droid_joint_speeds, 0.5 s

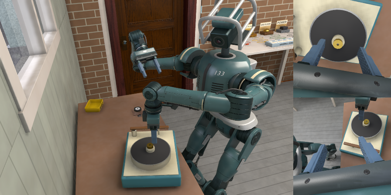R joints 78 47 -33 111 -62 92 -12, 377 -123 383, 4 74 -67, 100 -8 -3, 68. L joints 108 23 -100 83 -74 89 -156, 503 85 205, 0 0 -100, 57 82 0, 70. Torso joints 351. Base. Camera 885 733 818, -42 -76 -50, -86 51 -6

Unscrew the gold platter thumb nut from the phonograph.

[0.12, 0.15, -0.38, 0.20, -0.47, 0.12, 1.00, 0.51, -0.12, -0.15, -0.03, -0.20, -0.06, -0.07, -0.06, 0.59, 0.000, 0.000, 0.000, 0.000]
